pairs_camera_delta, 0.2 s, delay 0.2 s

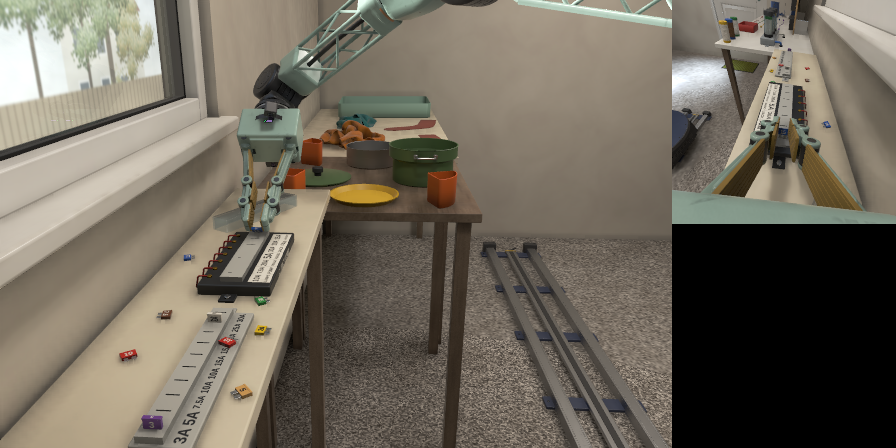R -143 -15 1019, -6 82 -57, -100 -1 8, 18. Camera 376, -1 -94 -33

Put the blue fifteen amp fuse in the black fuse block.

position x=+2 y=-4 z=+11 rotation rx=+0.5 ry=+0.1 rz=+0.2 grip=-6
